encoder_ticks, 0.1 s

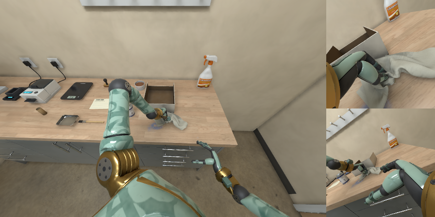R joints 81 26 51 100 -88 29 64, 347 84 80, -36 90 -26, 93 37 0, 81, tips 13 -10 103, 18 87 105, 3 89 105. L joints 126 53 -3 108 1 30 -11, 413 353 13, 21 -23 -95, -77 -64 -2, 0, tips 12 -25 104, 16 -34 102, 5 -38 53. Torso joints 774. Camera 111 58 602, 44 48 -76, 73 -68 0
2972,2340,2631,3189,1047,2380,2775,81,13,-10,103,18,87,105,3,89,105,3487,2648,2009,3281,2056,2389,1922,0,12,-25,104,16,-34,102,5,-38,53,774

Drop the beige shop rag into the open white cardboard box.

2973,2341,2629,3188,1043,2381,2779,81,13,-10,104,18,89,105,3,89,105,3513,2667,1980,3387,2038,2482,1916,0,18,-62,83,23,-4,76,5,-38,53,774
